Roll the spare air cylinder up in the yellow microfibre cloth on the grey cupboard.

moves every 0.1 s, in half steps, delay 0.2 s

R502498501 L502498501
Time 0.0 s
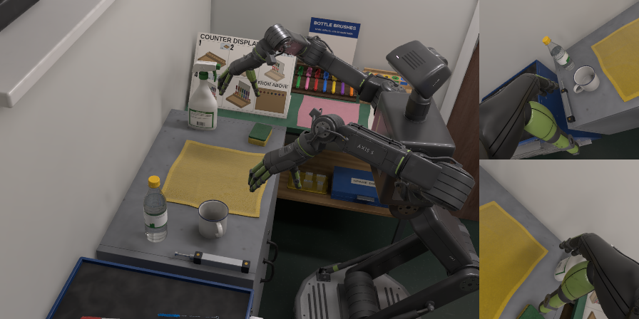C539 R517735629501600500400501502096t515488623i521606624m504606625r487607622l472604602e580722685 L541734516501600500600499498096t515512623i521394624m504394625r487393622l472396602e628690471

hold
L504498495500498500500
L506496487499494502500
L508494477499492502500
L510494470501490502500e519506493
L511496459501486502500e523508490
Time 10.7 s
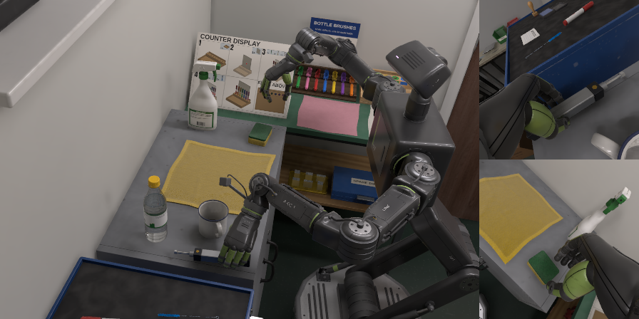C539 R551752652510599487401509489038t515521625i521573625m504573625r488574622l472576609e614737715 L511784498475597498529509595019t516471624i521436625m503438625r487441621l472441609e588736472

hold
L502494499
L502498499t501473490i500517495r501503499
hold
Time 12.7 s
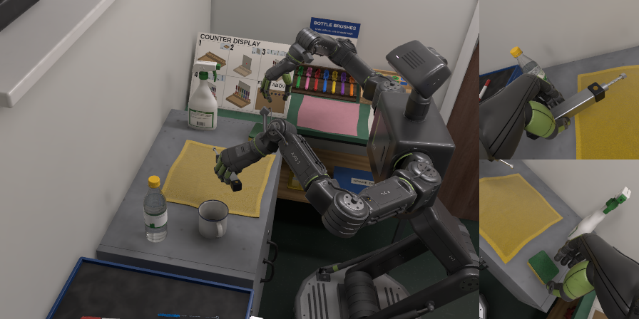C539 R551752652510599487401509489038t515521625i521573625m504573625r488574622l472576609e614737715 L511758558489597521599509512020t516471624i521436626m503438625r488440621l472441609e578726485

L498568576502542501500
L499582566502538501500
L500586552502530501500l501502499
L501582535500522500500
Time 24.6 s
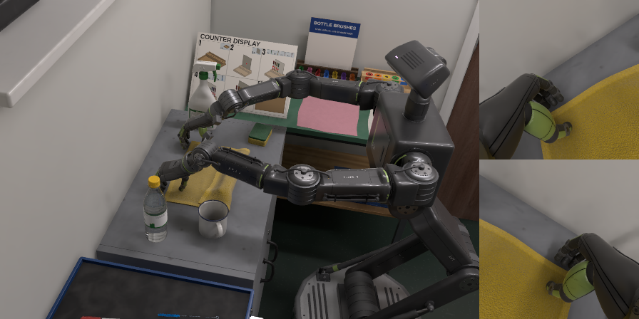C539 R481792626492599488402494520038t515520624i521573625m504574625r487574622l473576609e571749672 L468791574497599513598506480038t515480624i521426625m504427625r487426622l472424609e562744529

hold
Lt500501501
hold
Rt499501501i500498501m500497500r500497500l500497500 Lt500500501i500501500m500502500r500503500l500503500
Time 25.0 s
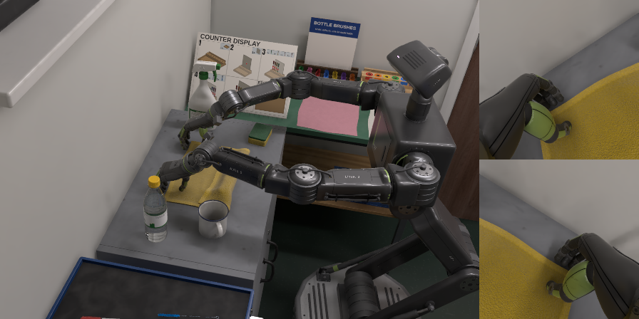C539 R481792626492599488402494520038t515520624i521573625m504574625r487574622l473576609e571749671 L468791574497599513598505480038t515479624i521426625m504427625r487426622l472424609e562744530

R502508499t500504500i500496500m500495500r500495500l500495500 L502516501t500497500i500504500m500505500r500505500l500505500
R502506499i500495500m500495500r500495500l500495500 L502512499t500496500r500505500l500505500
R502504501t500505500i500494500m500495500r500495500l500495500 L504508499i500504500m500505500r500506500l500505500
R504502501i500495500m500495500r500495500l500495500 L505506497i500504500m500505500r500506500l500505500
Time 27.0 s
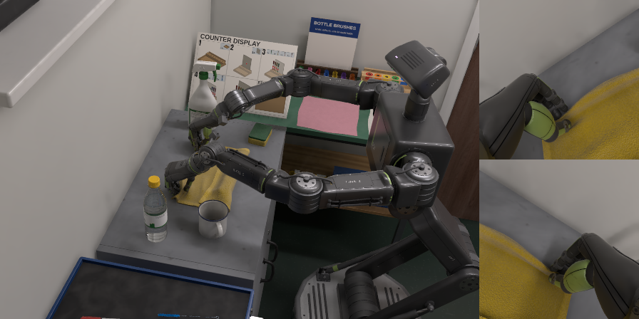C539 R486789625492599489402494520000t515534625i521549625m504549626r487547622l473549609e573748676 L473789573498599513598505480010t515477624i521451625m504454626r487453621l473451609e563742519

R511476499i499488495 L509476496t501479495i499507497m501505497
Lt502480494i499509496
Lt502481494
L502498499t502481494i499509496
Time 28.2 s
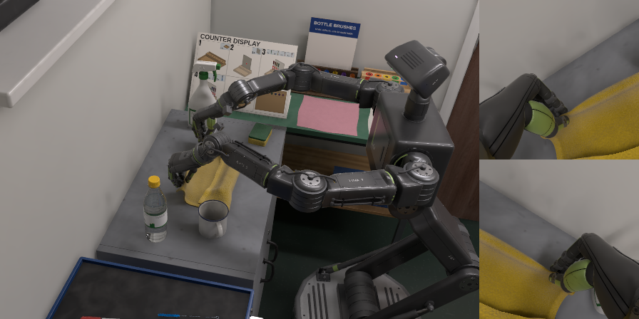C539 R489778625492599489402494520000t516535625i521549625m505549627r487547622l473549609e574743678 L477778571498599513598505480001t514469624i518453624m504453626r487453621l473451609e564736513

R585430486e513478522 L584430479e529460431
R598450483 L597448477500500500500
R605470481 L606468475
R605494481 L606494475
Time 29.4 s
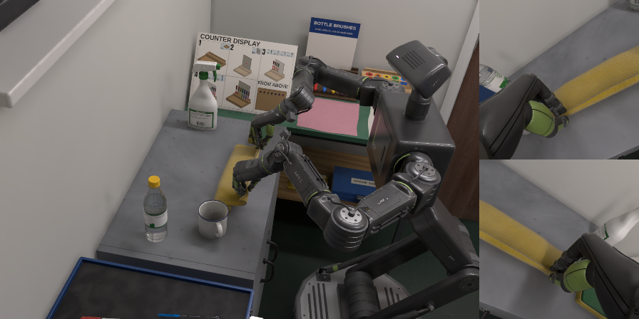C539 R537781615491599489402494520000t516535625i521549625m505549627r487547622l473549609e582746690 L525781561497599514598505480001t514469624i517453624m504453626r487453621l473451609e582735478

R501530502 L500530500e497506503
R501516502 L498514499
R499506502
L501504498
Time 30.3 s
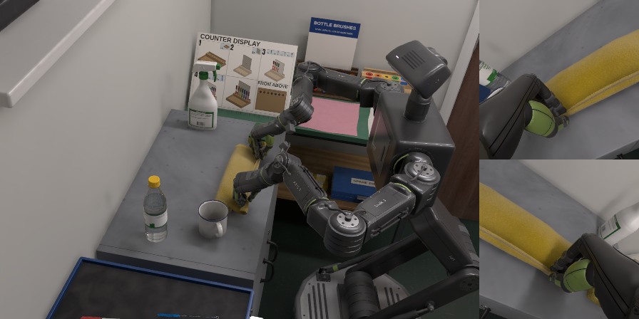C539 R537788615492599489402494520000t516535625i521550625m504549627r487548622l472550610e583750691 L525788561498599514598505480001t514469624i518452625m504452626r487452621l473450609e582737479

R508500500t499470500i500533500m500534499r500531499l501530499 L507500498t500508500i502479500m500481499r500482500l500484500
R513500497t500476499i499523498m501521498r502517498 L511500499t500509501i501481500l501491499
R518500496t500490498i500512497r503508499l503509497 L515500498i500491500m500494500l501494499
R522500496t500497499l502505498 L519500497t500501500i500498500
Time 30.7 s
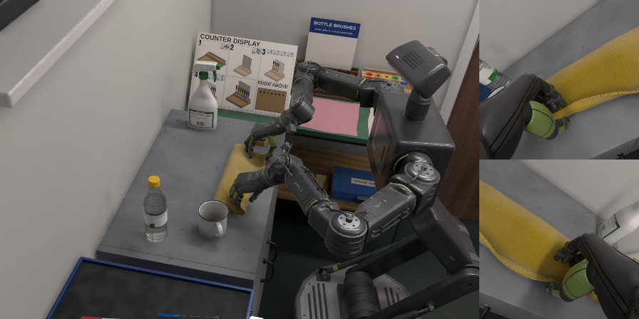C539 R539788615492599489402494520055t515512625i521580627m503583626r485583623l470583611e583750691 L526788560497599514598506480024t515473624i521435625m504434625r487434622l472433610e583738478

R524498496i500502499 L524498496i500501500
R528486495 L526492497
R529472493l499504499 L526484497i500501500
R523450492 L525466490
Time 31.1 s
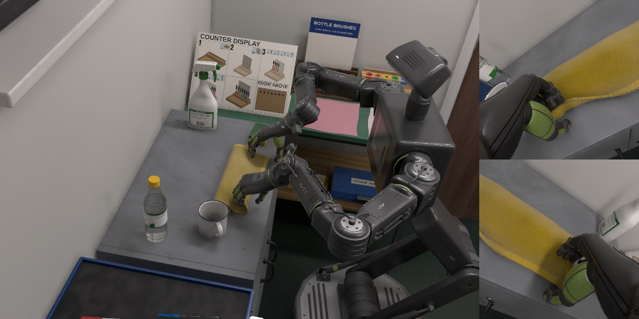C539 R544788614492599489402494520066t515506624i521587625m504587626r488588622l474586610e583750691 L531788559497599514598506480030t515476624i521430625m504430625r487430622l473428609e585738476

R514432493 L527446485499500498500
R494436484502498499500 L528432466499498496500
R471458469502496499500 L530428444500498494500
R448480455502494499500 L534426422499498489500
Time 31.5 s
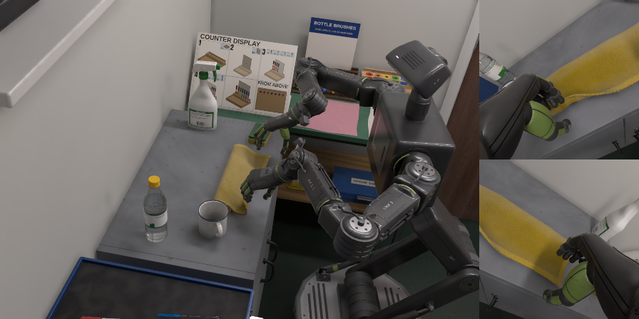C539 R546776612492599489402494520066t515506624i521587625m504587626r488588622l472589609e580743688 L536778555498599513598504481030t515476624i521431625m504430625r487430622l473428609e589734472

R436498447502494501500 L535424410499498487500
R428506443502494501500 L533428409499498487500e571482461
R426508443502494501500 L533432416499498489500
R428508445502494501500 L527446433498498491500
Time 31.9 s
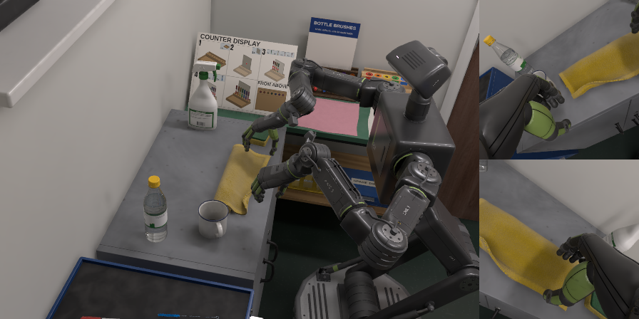C539 R533774601494599491401495515066t515506624i521587625m504587626r488588622l472590609e573742677 L543762537506599513598496482030t515476624i521431625m504430625r487430622l473428609e604729462

R433508451501494502500 L518464457498498493500
R445506460501494502500 L510480480
R462504473 L504490495
R481502487
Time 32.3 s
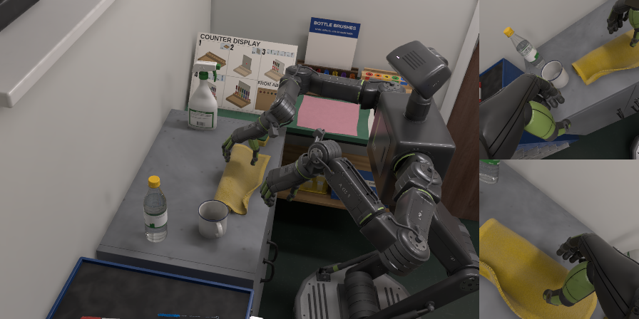C539 R518776590495600492401495510066t515506624i521587625m504587626r488588622l472590609e568741664 L548754526510599513598492484030t515476624i521431625m504430625r487430622l473428609e611729459

hold
R501498502 L503498503
hold
R501498502
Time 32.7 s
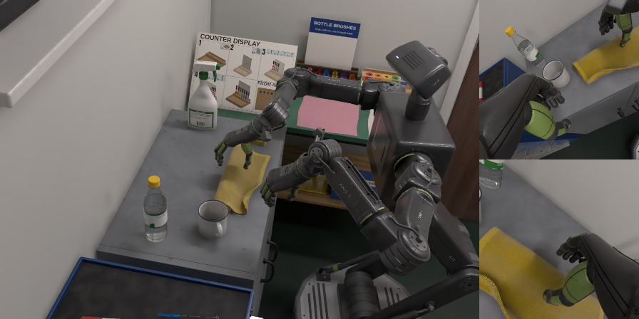C539 R515776588494600492401495510066t515506624i521587625m504587626r488588622l472590609e567741662 L548753526511599513598492483030t515476624i521431625m504430625r487430622l473428609e611729459

hold
L501498502
L500498506
hold
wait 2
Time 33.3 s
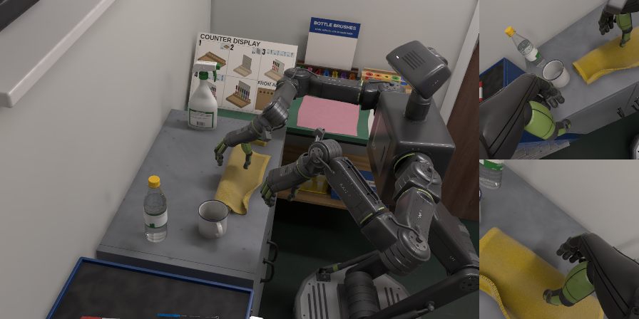C539 R515776587494600492401495510066t515506624i521587625m504587626r488588622l472590609e567741662 L547753526511599513598492484030t515476624i521431625m504430625r487430622l473428609e611729459

R502508501500502500500t500502500i500499500r500496500l500496500
R501522498500504500500t500508500i500496500m500498499
R501536498500504500500t500504500m500496499
R501542498500506500500t500507500i500496500m500497500
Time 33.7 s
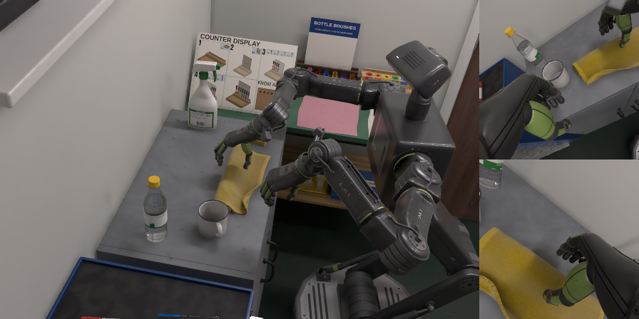C539 R515778587494600492401495511065t515507624i521587625m504587626r488586622l473586610e567742661 L547753526511599513598492484030t515476624i521431625m504430625r487430622l473428609e611729459

R500542500t500499500i500499500
R500536500
R499526502e501522496
R501518502
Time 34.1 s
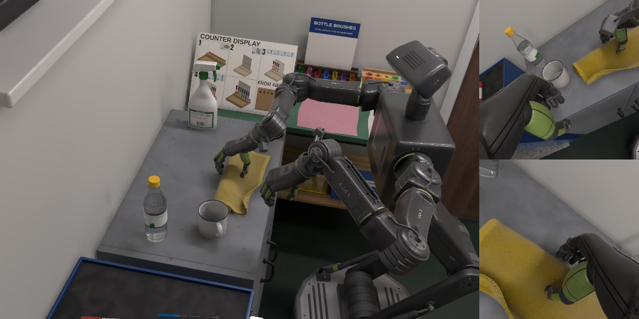C539 R515787587494600493401495514056t515512624i521583625m504584625r488584622l472585609e567747660 L547754526511599513598492484030t515476624i521431625m504430625r487430622l473428609e611729459

hold
R501500502
hold
hold
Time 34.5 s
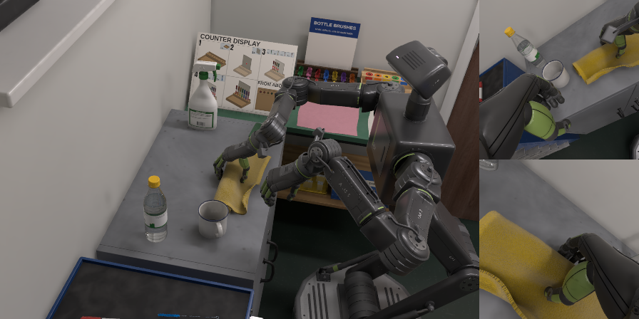C539 R514791587494600493401495514058t515510624i521583625m504584625r488584622l472585609e567749660 L547753526511599513598492484030t515476624i521431625m504430625r487430622l473428609e611729459

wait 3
R503498503
hold
hold
R501498502
hold
Rt500512500i500488500m500488500r500488500l500488500
hold
Rt500511500i500488500m500488500r500488499l500489500
Rt500510500i500488500m500488500r500487499l500488500
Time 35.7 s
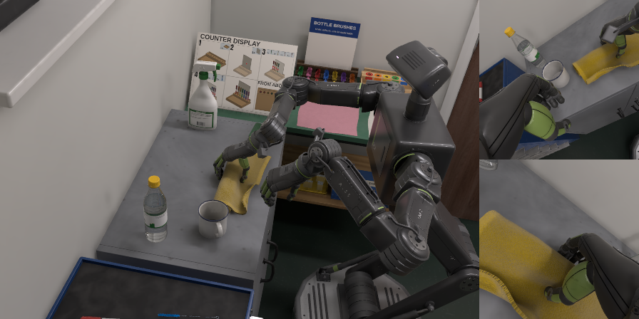C539 R514791587494600493401495514046t515516624i521577625m504577625r488577622l472578609e567749661 L547753526511599513598492484030t515476624i521431625m504430625r487430622l473428609e611729459

Rt500510500i500488500m500488500r500487500l500488500
Rt500502500i500492500m500494500r500494500l500494500
Rt501515497i500492498m500496498r500494499l500495500
Rt501526494i500488496m500494497r500494499l500496500
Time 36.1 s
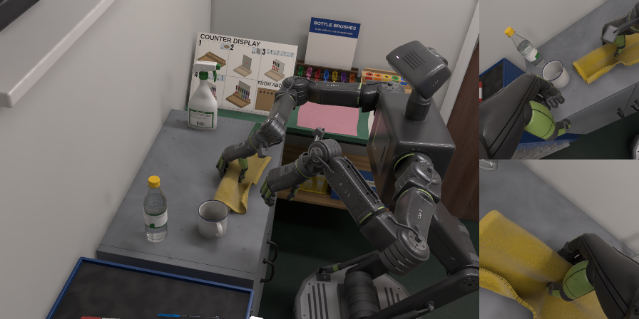C539 R514790587494600493401495514034t515517626i521567627m504565626r488564622l472564610e567749661 L547753526511599513598492484030t515476624i521431625m504430625r487430622l473428609e611729459

Rt502532492i499485495m500493497
Rr500495498
hold
hold
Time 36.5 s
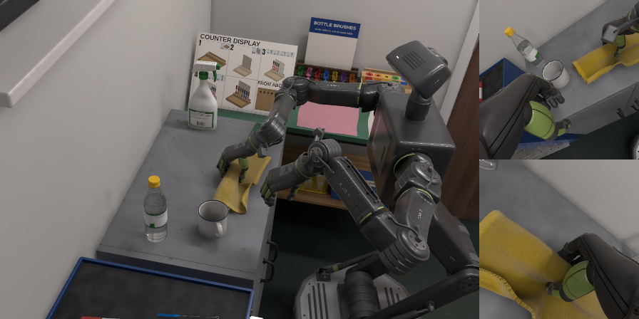C539 R514791587494600493401495514032t516518625i521565626m504564625r487562622l472562610e567749661 L547753526511599513598492484030t515476624i521431625m504430625r487430622l473428609e611729459

R501492502
R501484502m501493498
R497468503499498502500
R491446504r501497499l501498499
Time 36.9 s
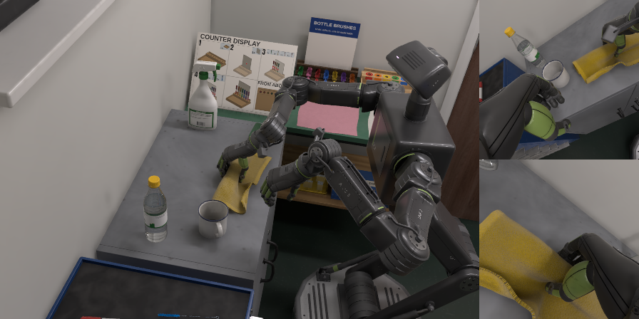C539 R514790587494600493401495514031t516518625i520565626m503564625r487561622l472562610e567748661 L547753526511599513598492484030t515476624i521431625m504430625r487430622l473428609e611729459

R484424504501496504500t501531492
R478410506502494509500
R471410509503492511500
R462416510503492513500
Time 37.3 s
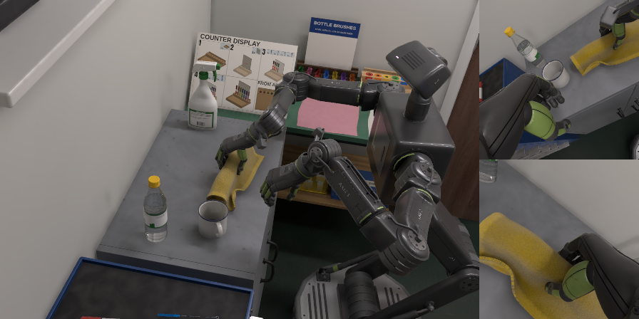C539 R511778588491599493401492511031t516518625i520565626m504563625r488561622l472561609e567741661 L547753526511599513598492484030t515476624i521431625m504430625r487430622l473428609e611729459

R462436510503494513500
R466462510503494511500l500498500
R482496505
R508530500
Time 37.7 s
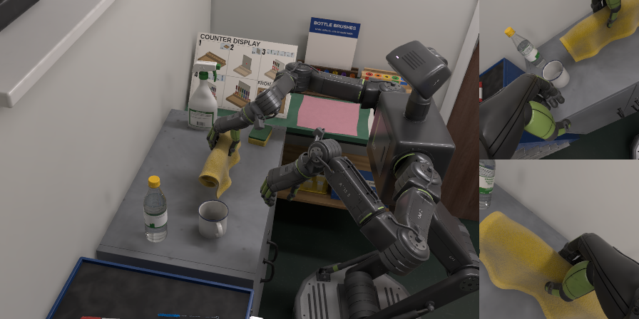C539 R503763589483598495402483506031t517518625i520565626m504563625r488561622l472561609e567734660 L547753526511599513598492484030t515476624i521431625m504430625r487430622l473428609e611729459

R532552496497500495500i500485495
R545556494496500491500e501538511
R552558493497500489500
R554558492499500489500
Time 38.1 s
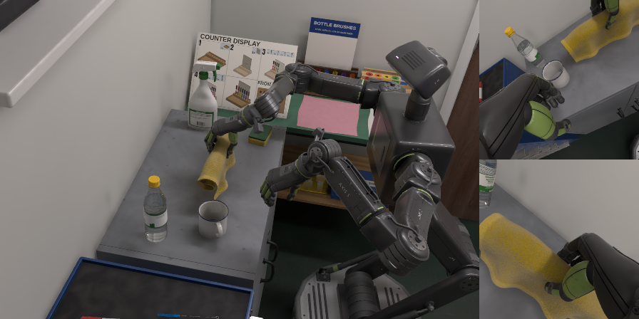C539 R505770589484599494401484505031t517518625i521565626m504563625r488561622l472561609e567739662 L547754526511599513598492484030t515476624i521431625m504430625r487430622l473428609e611729459

R552552493498500491500
R548546492498500491500
R541536495498500491500
R535528495
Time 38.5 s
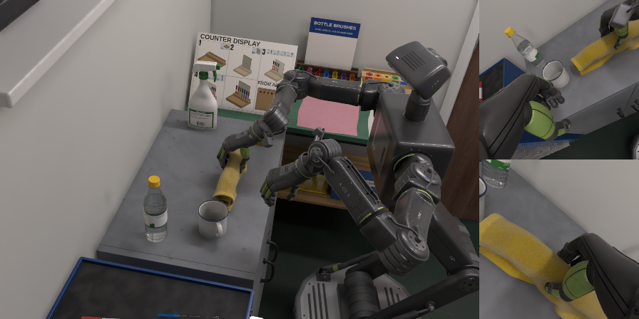C539 R516783587491599493401491505031t517518625i521565626m504563625r488561622l472561610e568746663 L547753526511599513598492484030t515476624i521431625m504430625r487430622l473428609e611729459

R523520498499500496500
R515512500
R508506500
hold
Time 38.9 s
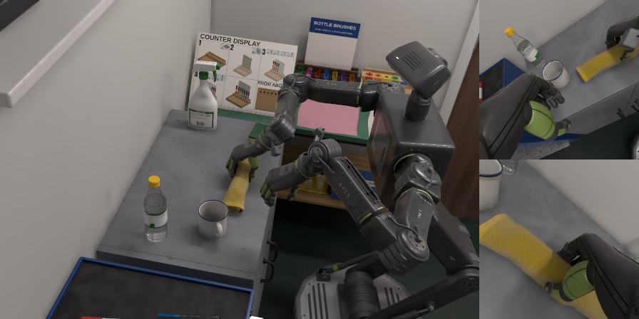C539 R523789585494600492400495505031t517518625i521565626m504563625r488561622l472561609e568748664 L547753526511599513598492484030t515476624i521431625m504430625r487430622l473428609e611729459

hold
hold
R504494501500500500500
R506482502499500502500
R513468499500500506500
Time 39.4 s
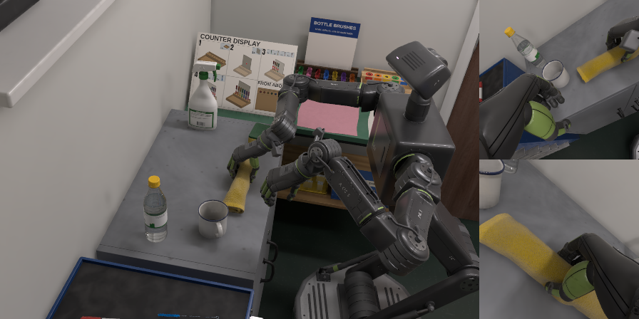C539 R523789585495600492400495505031t517518625i521565626m504563625r488561622l472561610e568748663 L547753526511599513598492484030t515476624i521431625m504430625r487430622l473428609e611729459

R519458499502500509500
R530468496502500507500
R539486494501500504500
R537506493500500500500
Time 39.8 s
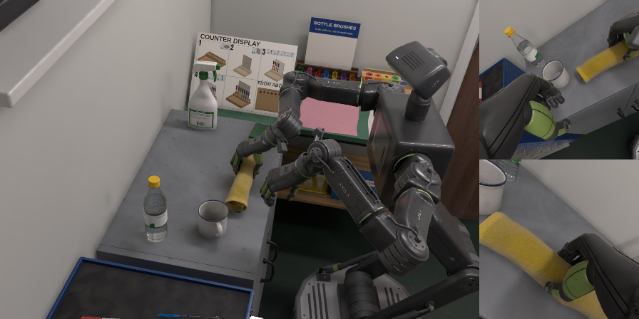C539 R527782585490599494401490505031t517518625i521565626m504563625r488561622l472561610e568745663 L547753526511599513598492484030t515476624i521431625m504430625r487430622l473428609e611729459

R528522495499500496500
R521528499498500493500e502526499
R515526500498500491500
R510518501
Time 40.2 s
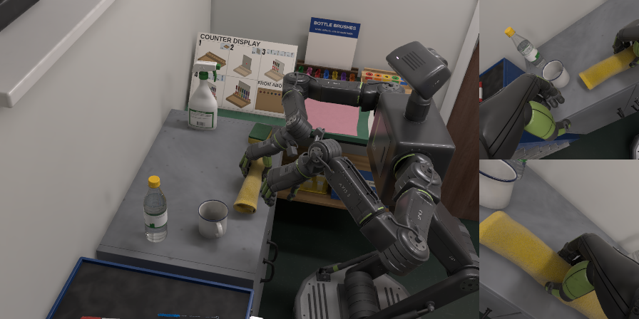C539 R533787583492599493400492505031t517518625i521565626m504563625r488561622l472561610e568748663 L547753526511599513598492484030t515476624i521431625m504430625r487430622l473428609e611729459

R508512500
hold
R503502503499500498500
hold
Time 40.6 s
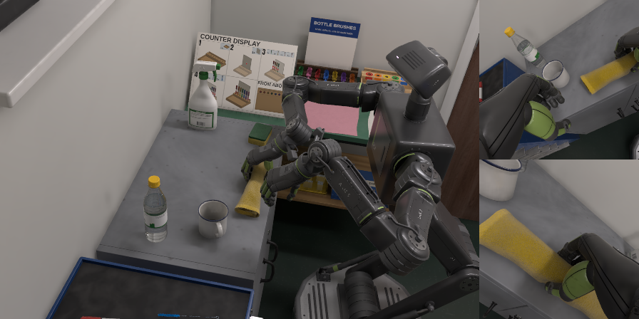C539 R534789583494600493400494505031t517518625i521565626m504563625r488561622l472561610e568750662 L547753526511599513598492484030t515476624i521431625m504430625r487430622l473428609e611729459

hold
Ri499485496
R502500501t500523495i500492498m500499499r500503500l500504501
Rt499507498i500505500m500509500r500511500l499512501
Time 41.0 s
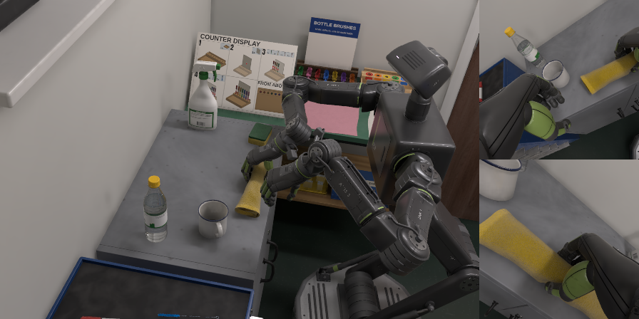C539 R534789583495600492400495505031t517518625i521565626m504563625r488561622l472561610e568750663 L547753526511599513598492484030t515476624i521431625m504430625r487430622l473428609e611729459

R503502503t498496499i500513500m500516500r500513500l499516500
Rt498493499i500513499m500514499r500513500l499517499
Rt499493500i500510499m500509500r500510500l501512498
R501496502t499495500i500504500m500503500l502505499
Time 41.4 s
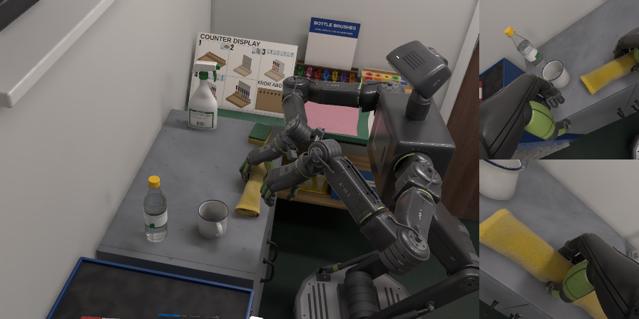C539 R535790583495600492400495505047t515516624i521578626m504578625r488575622l471578610e568750663 L547753526511599513598492484030t515476624i521431625m504430625r487430622l473428609e611729459

R501492502t500499500i500499500
R502478501t500501500i500498500m500499500
R501464502
R503450505
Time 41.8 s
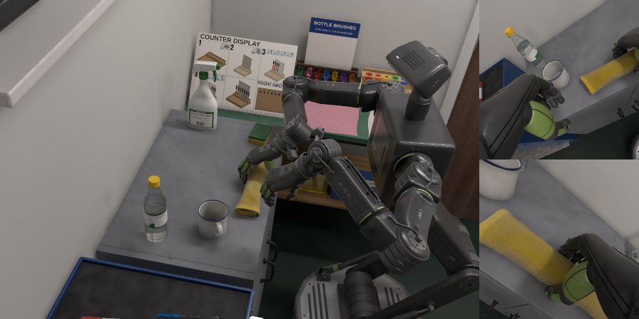C539 R534788583495600492400495505054t515512624i521581625m504581625r488581622l473583609e568749663 L547753526511599513598492484030t515476624i521431625m504430625r487430622l473428609e611729459

R505442512500498500500
R511444534500496500500
R515448560499496498500
R521456584497496495500
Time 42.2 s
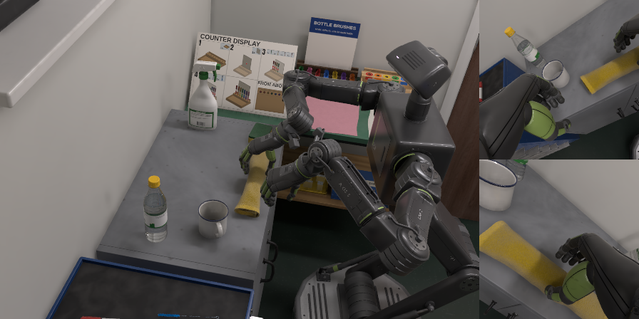C539 R535777586495600492400495504052t515513624i521580625m504580625r488581622l473583609e568743666 L547754526511599513598492484030t515476624i521431625m504430625r487430622l473428609e611729459

R525462600498494493500
R527464607498492493500
R527464605498492493500
R527462607498494493500
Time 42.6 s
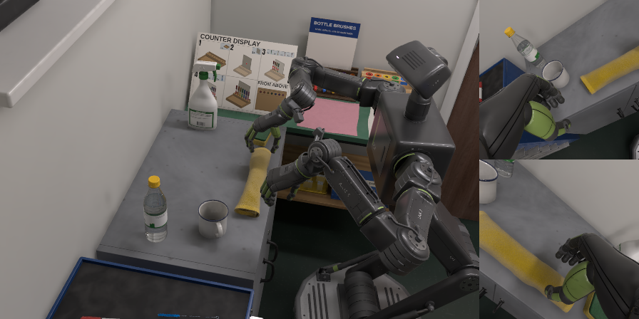C539 R540768606499599490400499499052t515513624i521580625m504580625r488581622l473583609e578740685 L547753527511599513598492483030t515476624i521431625m504430625r487430622l473428609e611729459

R526462609498494493500
R526462609498492493500
R527464607500492494500
R525466600500494494500
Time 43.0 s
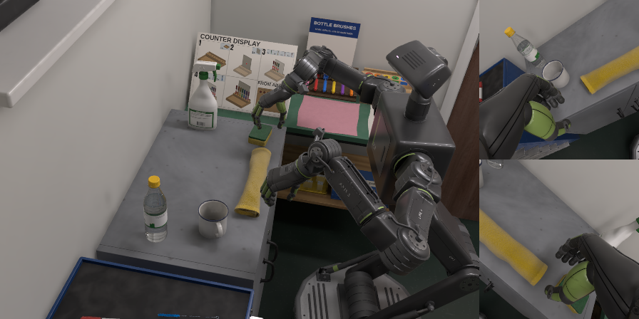C539 R546760630505599488400504494052t515513624i521580625m504580625r488581622l473583609e596738704 L547753526511599513598492484030t515476624i521431625m504430625r487430622l473428609e611729459

R523468591498494493500
R519474569
R513484543499498498500
R505492518501498498500 L502498499
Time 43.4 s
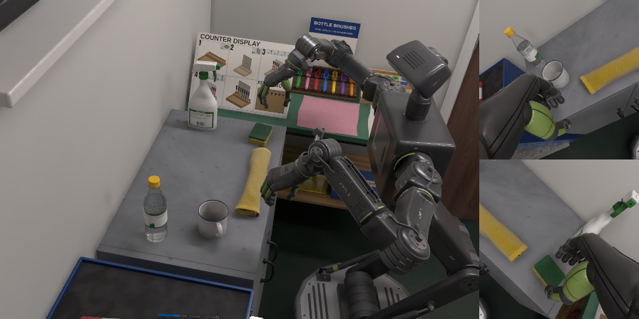C539 R551754649509599487401508490052t515513624i521580625m504580625r488581622l473583609e612738714 L547753527511599512598492484030t515476624i521431625m504430625r487430622l473428609e611729459

R501496504
hold
hold
hold
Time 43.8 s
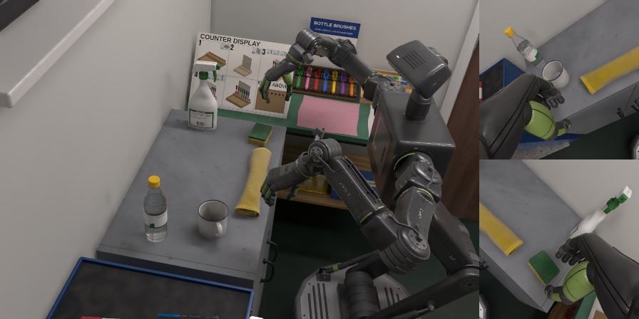C539 R551753651510599487401509489052t515513624i521580625m504580625r488581622l473583609e614737715 L547753526511599512598492484030t515476624i521431625m504430625r487430622l473428609e611729459

hold
hold
R502500499
hold
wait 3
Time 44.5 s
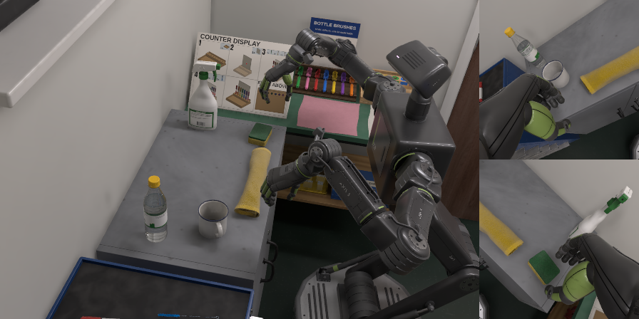C539 R551753651510599487401509489052t515513624i521580625m504580625r488581622l473583609e613737714 L547753526511599512598492484030t515476624i521431625m504430625r487430622l473428609e611729459

hold
hold
hold
hold
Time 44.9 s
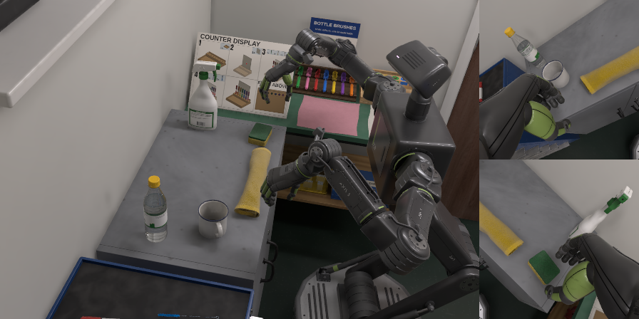C539 R551753651510599487401509489052t515513624i521580625m504580625r488581622l473583609e613737714 L547753526511599512598492484030t515476624i521431625m504430625r487430622l473428609e611729459

hold
hold
hold
hold
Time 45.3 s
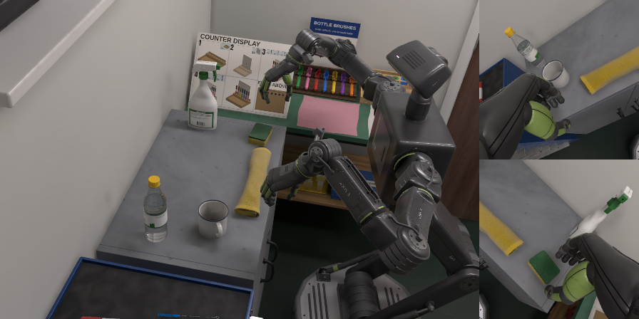C539 R551753651510599487401509489052t515513624i521580625m504580625r488581622l473583609e613737714 L547753526511599512598492484030t515476624i521431625m504430625r487430622l473428609e611729459

done
